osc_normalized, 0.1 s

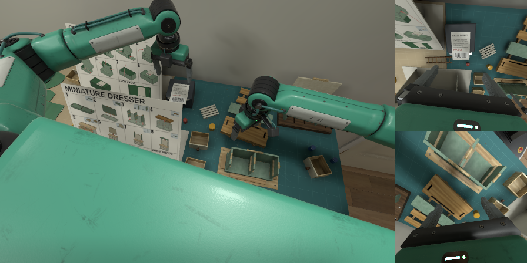R 472 -44 133, 0 0 -100, -79 61 0, 97. L 557 261 231, 0 0 -100, 0 -100 0, 110. Base. Camera 117 22 725, 44 15 -89, 32 -95 0

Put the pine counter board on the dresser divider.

[0.060, -0.013, -0.013, 0.003, -0.010, 0.198, -0.76, 0.000, 0.000, 0.000, 0.000, 0.000, 0.000, -1.00, 0.000, 0.000, 0.000]
